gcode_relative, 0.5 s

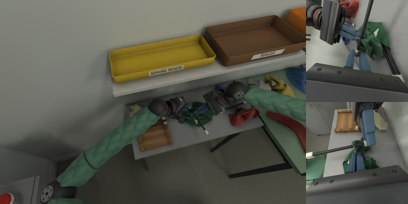R 712 -69 75, 0 75 -67, 98 14 15, 2. L 745 -31 95, 18 -83 -53, -11 52 -85, 15. Base. Camera 417 211 748, 52 -9 -85, -21 -98 -3

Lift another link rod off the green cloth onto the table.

T1 G91 G1 X1.8 Y1.2 Z-14.2
T2 G91 G1 X0.0 Y0.0 Z0.0 A0.0 B0.0 C0.0 S7.8
